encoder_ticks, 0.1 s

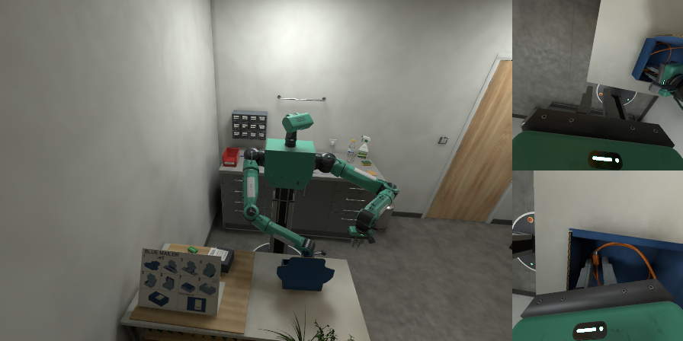R joints 58 -3 -91 65 -113 70 138, 535 160 905, -6 16 -99, 94 35 0, 18. L joints 61 64 -63 107 82 -98 43, 523 384 1141, -9 0 -100, 5 -100 0, 20. Torso joints 851. Base. Camera 1514 -89 2122, -87 -8 -49, -10 99 2
2710,2015,1017,2782,761,2847,3622,18,2741,2780,1336,3270,2980,932,2535,20,851,0,0,2048

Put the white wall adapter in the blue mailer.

2714,2015,1017,2786,763,2854,3623,25,2741,2780,1336,3270,2980,932,2535,20,851,0,0,2048
